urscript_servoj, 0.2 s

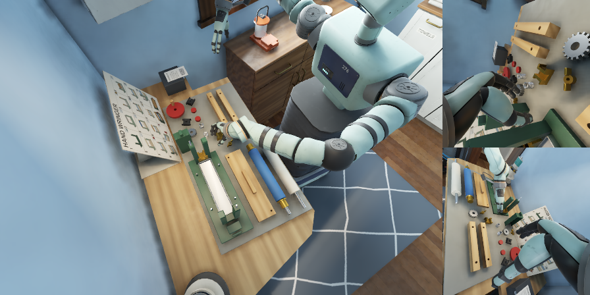R joints 80 103 -48 113 138 -78 17, 450 -310 315, 0 0 -100, 77 64 0, 81, tips 13 -10 103, 18 89 104, 3 90 105. L joints 96 37 -88 77 104 -35 -31, 616 -28 106, 47 0 -89, 1 100 0, 43, tips 12 -11 105, 18 -67 105, 3 -67 105. Torso joints 215. Base. Camera 740 396 875, -14 -43 -89, -91 41 -6
servoj([1.4023, 1.8051, -0.8387, 1.9749, 2.4088, -1.3531, 0.2963]) # right
rq_move(0) # right
set_thumb([0.013, -0.010, 0.103]) # right
set_index([0.018, 0.089, 0.104]) # right
set_middle([0.003, 0.090, 0.105]) # right
servoj([1.6809, 0.6418, -1.5445, 1.3516, 1.8132, -0.6161, -0.5340]) # left
rq_move(119) # left
set_thumb([0.012, -0.011, 0.105]) # left
set_index([0.018, -0.067, 0.105]) # left
set_middle([0.003, -0.067, 0.105]) # left
set_torso([0.215])
set_base([0.000, 0.000, 0.0000])

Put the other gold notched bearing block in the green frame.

servoj([1.4029, 1.8055, -0.8382, 1.9761, 2.4090, -1.3525, 0.2973]) # right
servoj([1.6682, 0.5741, -1.4983, 1.2620, 2.0125, -0.7574, -0.5688]) # left
rq_move(118) # left
set_thumb([0.013, -0.011, 0.105]) # left
set_base([0.000, 0.000, -0.0002])
